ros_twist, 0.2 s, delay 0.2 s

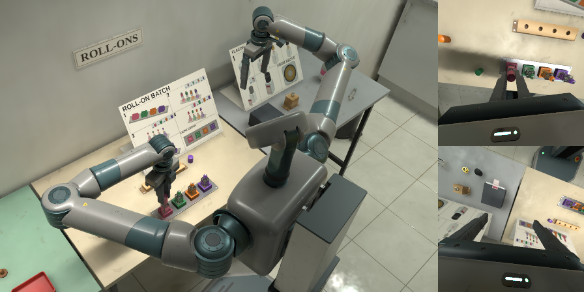R 454 -484 1117, 0 -1 -100, 0 100 -1, 128. L 427 62 899, 0 0 -100, 11 -99 0, 23. Base. Camera -239 694 2137, 40 -56 -72, -78 -63 6

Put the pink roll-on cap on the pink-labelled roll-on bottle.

right_twist: {linear: {x: 0.000, y: 0.000, z: 0.000}, angular: {x: 0.00, y: 0.00, z: 0.00}}
right_gripper: {position: 0.128}
left_twist: {linear: {x: -0.001, y: -0.005, z: -0.003}, angular: {x: 0.00, y: 0.00, z: -2.01}}
left_gripper: {position: 0.000}
cmd_vel: {linear: {x: 0.000, y: 0.000}, angular: {z: 0.00}}
